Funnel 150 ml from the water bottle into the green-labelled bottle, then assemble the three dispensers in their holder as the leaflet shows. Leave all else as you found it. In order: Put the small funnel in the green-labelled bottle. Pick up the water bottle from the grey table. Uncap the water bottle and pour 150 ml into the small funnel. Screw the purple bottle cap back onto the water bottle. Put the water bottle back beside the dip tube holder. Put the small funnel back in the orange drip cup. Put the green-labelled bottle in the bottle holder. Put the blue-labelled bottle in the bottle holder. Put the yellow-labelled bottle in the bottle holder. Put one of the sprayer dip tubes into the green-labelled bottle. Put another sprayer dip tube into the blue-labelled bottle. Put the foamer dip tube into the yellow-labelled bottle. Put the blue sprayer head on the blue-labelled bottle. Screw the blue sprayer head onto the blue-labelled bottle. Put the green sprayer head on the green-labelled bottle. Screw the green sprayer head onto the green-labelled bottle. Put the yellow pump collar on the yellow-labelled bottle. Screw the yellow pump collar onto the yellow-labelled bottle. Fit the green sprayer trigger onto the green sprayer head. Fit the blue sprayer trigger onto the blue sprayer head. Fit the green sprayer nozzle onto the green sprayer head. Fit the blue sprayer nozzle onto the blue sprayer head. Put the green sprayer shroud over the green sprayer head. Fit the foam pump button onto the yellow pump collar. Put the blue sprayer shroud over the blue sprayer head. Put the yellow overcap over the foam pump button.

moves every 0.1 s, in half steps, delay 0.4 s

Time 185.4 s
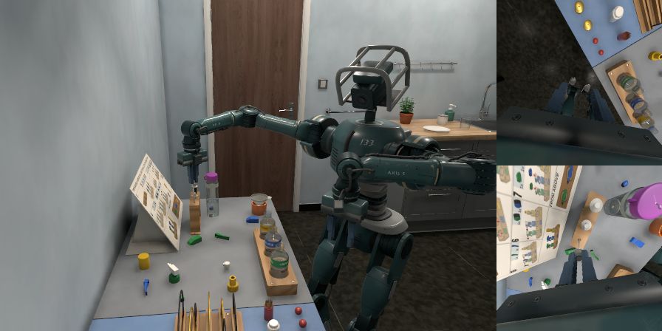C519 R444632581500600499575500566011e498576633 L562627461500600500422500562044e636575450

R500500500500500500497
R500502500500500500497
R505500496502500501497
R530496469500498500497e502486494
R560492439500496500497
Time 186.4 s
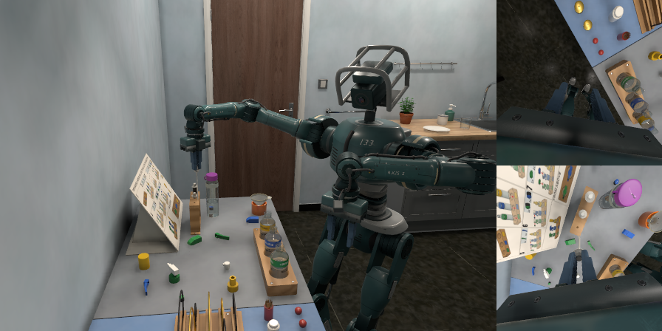C519 R450618575500600500574500567011e499569631 L562627461500600500422500562044e636575450

R591484414498494499500e508474445
R589484413498494499497e510472437
R587484412498494499500
R589484410498494499497
R589484410500494500500
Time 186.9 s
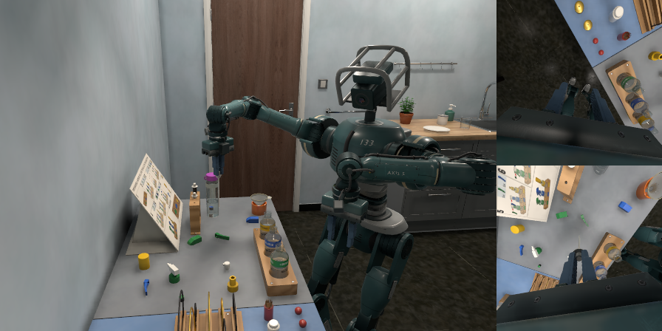C519 R474614551500600500572500569011e499565621 L562627460500600500422500562044e636575450

R585482408500492500500
R584484407498492499500
R582490406498492499500
R580494404498492499500
R574506410498494499500
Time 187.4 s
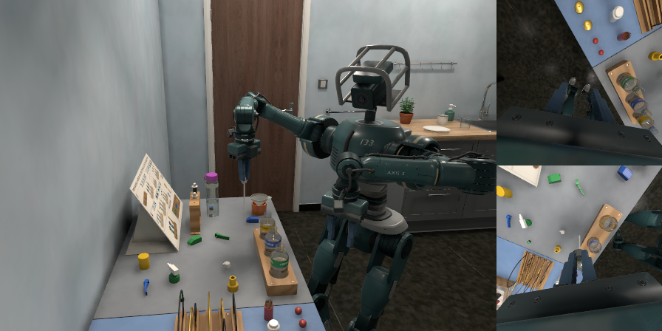C519 R497610527500600500568500573011e503558602 L562627461500600500422500562044e636575450

R563518424500496500500
R540538450
R519548474498498499497
R504536493498500499497
R500514500497500501497
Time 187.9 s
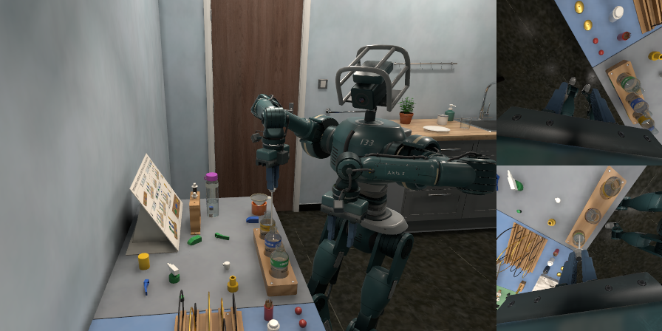C519 R518608502500600500563500578011e515558577 L562627460500600500422500562044e636575450

R500500500499500502497
R500498500500500500497
hold
hold
hold
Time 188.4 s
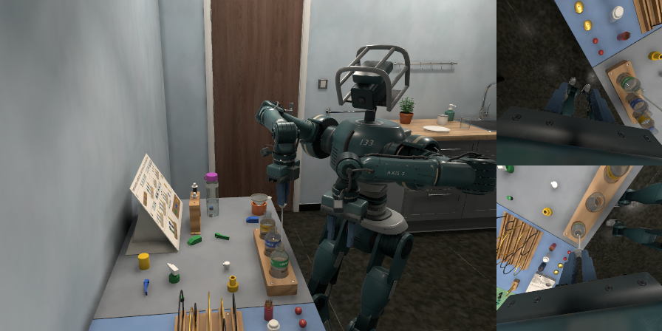C519 R524616495500600499562500578011e518562570 L562627461500600500422500562044e636575450

R496504499500500500497
R492508502500500500497
R492516502500500500497
R497526501500500500497
R500546500500500500497
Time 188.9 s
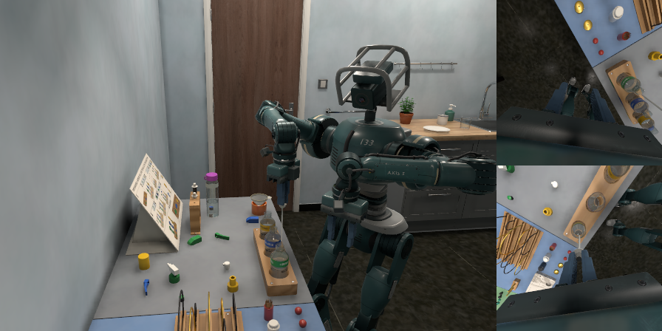C519 R524616495500600499562500578011e518562570 L562627461500600500422500562044e636575450

R500562500500500500497
R500572500500500500497
R500574500498500499497
R500570500498500499497
R500564500499500502497e497522493
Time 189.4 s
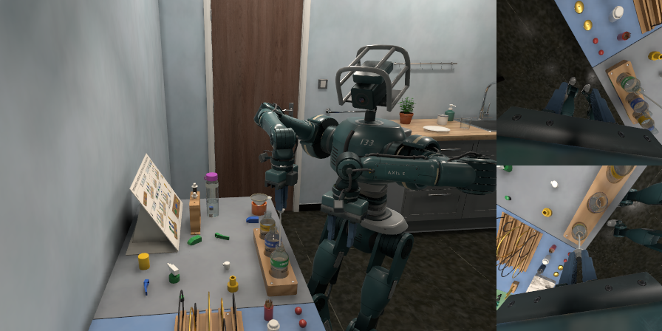C519 R523622495500600499562500578011e516564570 L562627461500600500422500562044e636575450

R501556498500500500497
R501546498500500500500
R500534500
R500522500
R500514500500500500497
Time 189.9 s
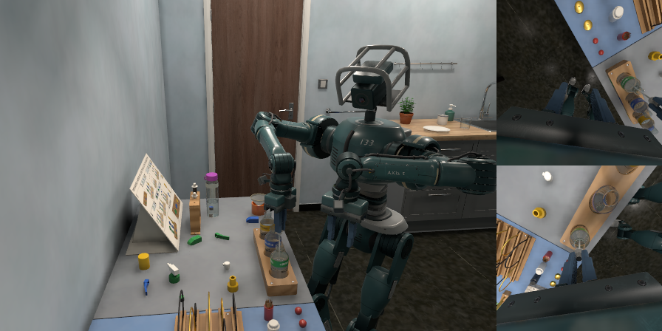C519 R523641495500600499562501578011e513572569 L562627461500600500422500562044e636575450

R500510500
R500508500
R500506500
R500502500500500500497
R499500502500500500497
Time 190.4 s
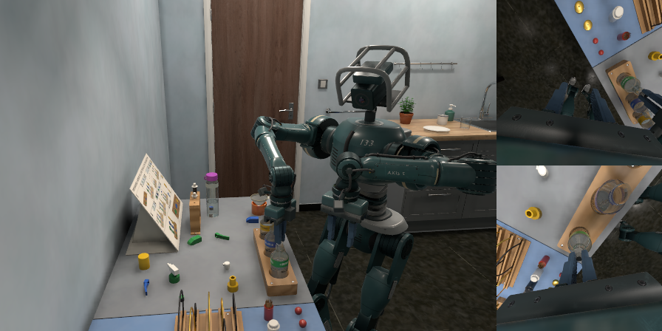C519 R523649495500600499562501579011e513576568 L562627461500600500422500562044e636575450

R499500502500500500497
R498500499500500500497
R500500500500500500497
R500500500500500500516
hold
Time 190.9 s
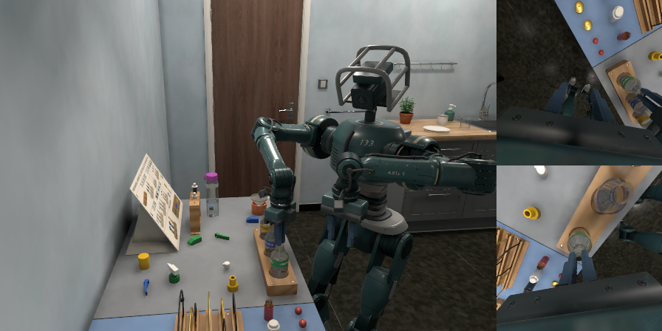C519 R523650495501600499562500579011e513577567 L562627460500600500422500562044e636575450

hold
hold
R500494500
R500470500
R497446505
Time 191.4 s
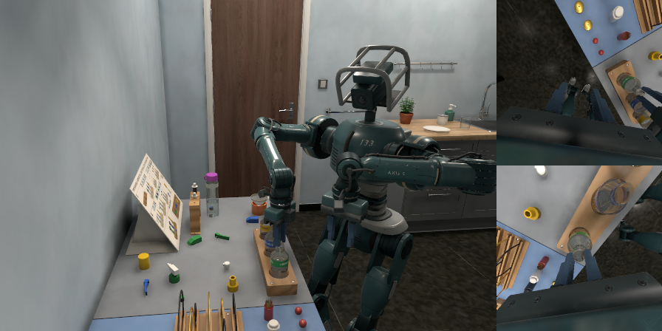C519 R523650495501600499562500579025e513577568 L562627461500600500422500562044e636575450

R475438527500502500500
R451442552500502500506
R430456573500504500500
R419470586
R416480591502504501500
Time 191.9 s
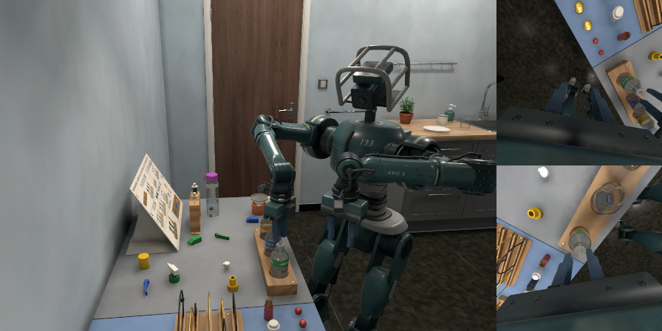C519 R522645495501600499562501578027e513574569 L562627460500600500422500562044e636575450

R415486592502504501500
R415490595502504501500
R415490595500506500500
R415492595e486500587
R417494596503504499500
